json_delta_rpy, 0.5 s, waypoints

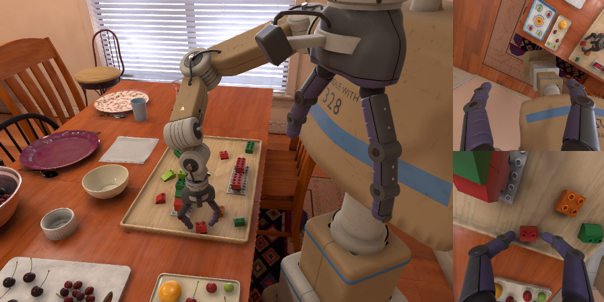R 336 -247 32, 0 0 -100, -99 17 0, 44, tips 0 -30 146, 0 30 147. L 280 163 513, 0 0 -100, 0 -100 0, 126, tips 0 75 146, 0 -74 147. Base. Camera 468 371 695, -28 -79 -55, -94 34 -1

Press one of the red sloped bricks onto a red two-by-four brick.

{"right": {"position": {"x": -0.2, "y": -0.2, "z": -5.9}, "rotation": {"roll": 0.0, "pitch": -0.1, "yaw": 0.1}, "grip": 0.20, "thumb": {"thumb_x": 0.0, "thumb_y": 10.4, "thumb_z": 0.0}, "index": {"index_x": 0.0, "index_y": -9.9, "index_z": 0.0}}, "left": {"position": {"x": -0.2, "y": 0.0, "z": 0.1}, "rotation": {"roll": 0.0, "pitch": -0.1, "yaw": 0.0}}, "base": {"forward": 0.1, "left": 0.0, "turn_left": 0.0}}
